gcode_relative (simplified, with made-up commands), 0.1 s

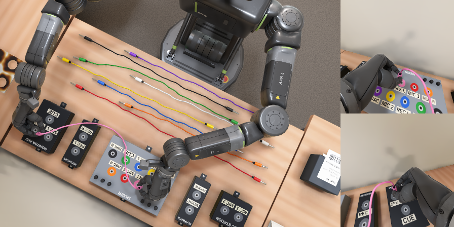R 748 -368 133, 36 49 -79, 83 -55 4, 2, tips 15 35 124, 16 58 125, 7 45 64, -10 43 57, -22 42 52. L 755 42 136, 35 -50 -79, -82 -57 0, 1, tips 15 -35 124, 16 -57 125, 7 -45 63, -10 -43 56, -22 -41 51. Base. Camera 584 55 1150, -10 -4 -99, -45 89 1

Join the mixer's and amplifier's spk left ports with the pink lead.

T1 G91 G1 X1.3 Y0.4 Z-6.7 A0.0 B0.0 C0.0 S0.0
T2 G91 G1 X1.1 Y-0.6 Z-6.6 A0.0 B-0.3 C-0.1 S0.0
